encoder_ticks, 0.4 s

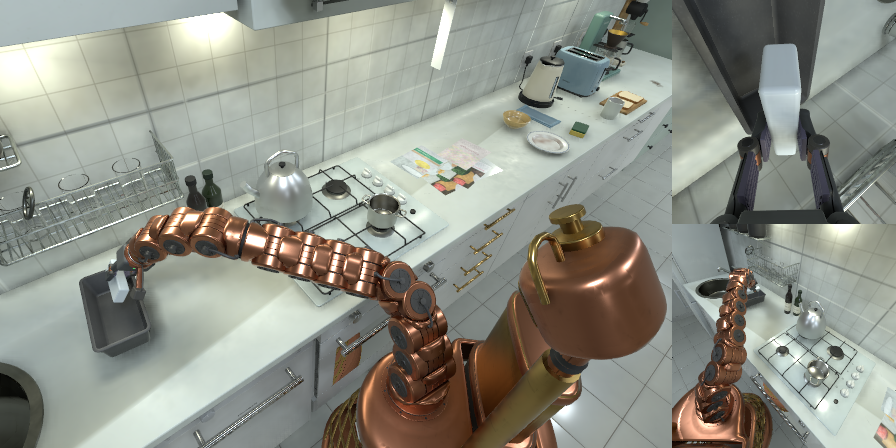R joints 52 16 -27 3 -149 -20 -118, 839 -77 1033, 68 -2 -74, 64 51 57, 23. Torso joints 475. Camera 267 476 1833, 4 -72 -69, -99 -11 5
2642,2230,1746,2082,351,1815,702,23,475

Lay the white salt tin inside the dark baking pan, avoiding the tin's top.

2615,2236,1756,2081,322,1814,710,1,475
